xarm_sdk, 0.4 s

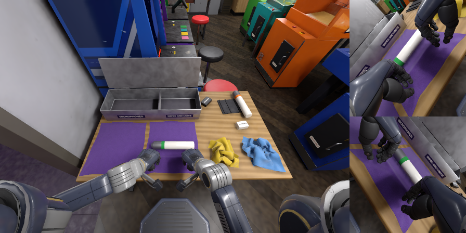R 310 -57 33, 2 1 -100, 90 43 2, 8, tips 14 34 125, 22 57 128, 4 58 126, -13 60 123, -28 62 110. L 309 93 33, 2 -1 -100, -91 41 -2, 8, tips 15 -36 125, 22 -59 127, 4 -58 126, -13 -60 122, -29 -61 110. Base. Head 0 52. Camera 106 1 659, 61 0 -79, 0 -100 0
right.set_servo_cartesian([309.6, -57.2, 33.3, 178.7, 0.1, 115.6])
right.set_gripper_position(74)
right.move_thumb(14.0, 34.3, 125.0)
right.move_index(21.7, 57.4, 127.5)
right.move_middle(3.8, 57.9, 126.0)
right.move_ring(-13.0, 60.2, 122.5)
right.move_little(-28.5, 61.5, 110.4)
left.set_servo_cartesian([309.1, 93.5, 32.8, -178.8, -0.3, -114.4])
left.set_gripper_position(69)
left.move_thumb(14.6, -35.8, 124.6)
left.move_index(21.5, -59.3, 126.6)
left.move_middle(4.0, -58.0, 125.9)
left.move_ring(-13.1, -60.1, 122.4)
left.move_little(-28.8, -61.3, 110.3)
base.move(0.0, 0.0, 0.0)
head.move(0.1, 52.0)

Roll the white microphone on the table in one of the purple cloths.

right.set_servo_cartesian([314.5, -56.5, 30.6, 179.7, -0.3, 115.6])
right.set_gripper_position(413)
right.move_thumb(15.0, 15.3, 124.0)
right.move_index(21.2, 78.0, 125.3)
right.move_middle(3.8, 77.1, 125.6)
right.move_ring(-13.0, 78.1, 121.6)
right.move_little(-27.9, 79.5, 108.9)
left.set_servo_cartesian([313.4, 92.7, 29.9, -179.5, -0.1, -114.4])
left.set_gripper_position(409)
left.move_thumb(14.8, -15.9, 124.8)
left.move_index(21.5, -77.3, 125.6)
left.move_middle(4.1, -77.0, 124.9)
left.move_ring(-12.1, -77.8, 121.4)
left.move_little(-27.3, -79.4, 109.0)
